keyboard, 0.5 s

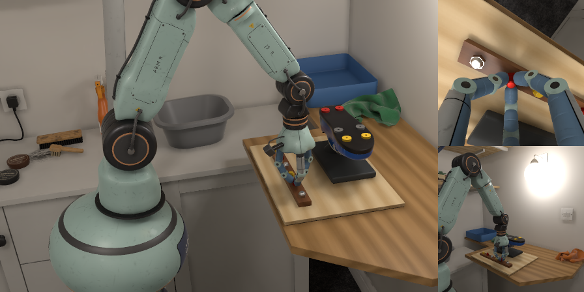R 140 741 1216, 0 100 0, -16 0 99, 9, tips 0 -12 146, 11 6 146, -11 7 146. Base. Camera 1690, -3 46 89, 100 7 0

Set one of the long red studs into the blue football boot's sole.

> d10 r72 w15 q8 x9 thumb 0 -2 1 index 2 1 1 middle -2 1 2
